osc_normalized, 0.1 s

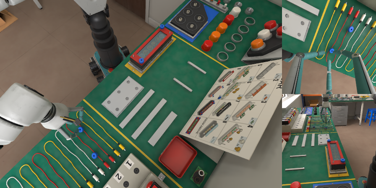R 530 -322 863, 0 1 -100, 25 -97 -1, 33, tips 0 -23 200, 20 12 200, -20 12 199. Base. Camera 757 -139 1483, -31 17 -93, 50 87 -1

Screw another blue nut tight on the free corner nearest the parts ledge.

[-0.001, -0.007, -0.050, 0.000, 0.000, 0.000, 0.62, 0.000, 0.000, 0.000, 0.000, 0.000, 0.000, 0.000, 0.000, 0.000, 0.000, 0.000, 0.000]
